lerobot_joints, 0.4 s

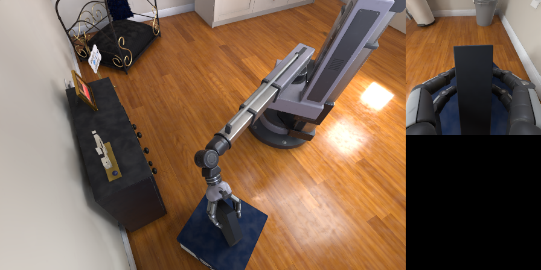R joints -69 177 153 48 -72 16, 208 890 370, -55 55 -63, 71 70 0, 62, tips 18 -38 147, 18 40 147, -18 40 147, -18 -39 147. Torso joints 195. Camera 254 1135 1225, 16 -56 -82, -95 -31 3
{"j1.pos": -68.8, "j2.pos": 176.6, "j3.pos": 152.6, "j4.pos": 48.4, "j5.pos": -71.5, "j6.pos": 15.8, "grip.pos": 49, "thumb_x.pos": 18.4, "thumb_y.pos": -38.4, "thumb_z.pos": 146.6, "index_x.pos": 18.4, "index_y.pos": 39.7, "index_z.pos": 146.9, "middle_x.pos": -18.4, "middle_y.pos": 39.7, "middle_z.pos": 146.9, "ring_x.pos": -18.4, "ring_y.pos": -39.3, "ring_z.pos": 146.7, "t1.pos": 194.8}

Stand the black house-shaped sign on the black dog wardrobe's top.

{"j1.pos": -68.8, "j2.pos": 176.6, "j3.pos": 152.7, "j4.pos": 48.4, "j5.pos": -71.5, "j6.pos": 15.8, "grip.pos": 38, "thumb_x.pos": 18.4, "thumb_y.pos": -30.5, "thumb_z.pos": 146.7, "index_x.pos": 18.4, "index_y.pos": 32.0, "index_z.pos": 146.9, "middle_x.pos": -18.4, "middle_y.pos": 32.0, "middle_z.pos": 146.9, "ring_x.pos": -18.4, "ring_y.pos": -31.6, "ring_z.pos": 146.7, "t1.pos": 194.6}
